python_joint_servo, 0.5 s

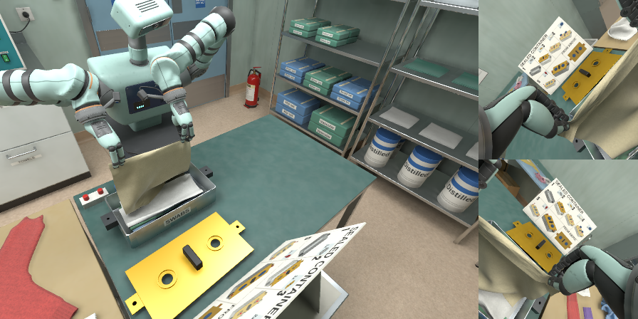R joints 124 93 -88 122 -118 85 -147, 499 -260 1072, 0 0 -100, 100 1 0, 0, tips 13 33 103, 19 42 105, 3 42 104. L joints 147 33 -105 97 118 -78 115, 498 -65 1059, 0 0 -100, -100 -1 0, 0, tips 11 -27 104, 17 -36 103, 3 -37 105. Torso joints 171. Base. Camera 1055 -359 1517, -55 52 -65, 64 76 6
right.servo_j([2.170, 1.624, -1.541, 2.123, -2.062, 1.487, -2.567])
right.gripper.move(0.000)
right.move_thumb(0.013, 0.033, 0.103)
right.move_index(0.019, 0.042, 0.105)
right.move_middle(0.003, 0.042, 0.104)
left.servo_j([2.572, 0.577, -1.832, 1.689, 2.067, -1.357, 2.000])
left.gripper.move(0.000)
left.move_thumb(0.011, -0.027, 0.104)
left.move_index(0.017, -0.036, 0.103)
left.move_middle(0.003, -0.037, 0.105)
torso.move(0.171)
base.move(0.000, 0.000, 0.000)

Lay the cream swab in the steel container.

right.servo_j([2.078, 1.564, -1.564, 2.062, -2.106, 1.380, -2.519])
right.move_thumb(0.015, 0.046, 0.098)
right.move_index(0.017, 0.033, 0.101)
right.move_middle(0.004, 0.038, 0.102)
left.servo_j([2.481, 0.540, -1.856, 1.625, 1.973, -1.306, 1.974])
left.move_thumb(0.014, -0.043, 0.099)
left.move_index(0.016, -0.028, 0.100)
left.move_middle(0.004, -0.033, 0.103)
